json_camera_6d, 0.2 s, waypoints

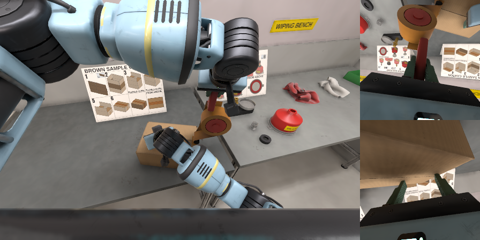R -109 64 612, -36 -2 93, -88 33 -33, 72. L 106 -85 442, 6 15 99, -99 -8 7, 22. Base. Head 0 45. Camera 597, 0 -71 -71
{"right": {"position": [-0.109, 0.064, 0.612], "rotation": [0.303, 0.943, 0.140, -0.882, 0.333, -0.333], "gripper": 0.072}, "left": {"position": [0.106, -0.085, 0.442], "rotation": [-0.094, 0.986, -0.141, -0.994, -0.084, 0.072], "gripper": 0.022}, "base": [0.000, 0.000, 0.000], "head": [0.000, 0.786]}

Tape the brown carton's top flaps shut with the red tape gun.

{"right": {"position": [-0.107, 0.074, 0.624], "rotation": [0.318, 0.942, 0.105, -0.883, 0.335, -0.329], "gripper": 0.072}, "left": {"position": [0.096, -0.095, 0.435], "rotation": [-0.090, 0.987, -0.135, -0.994, -0.081, 0.071], "gripper": 0.000}, "base": [0.000, 0.000, 0.000], "head": [0.000, 0.784]}
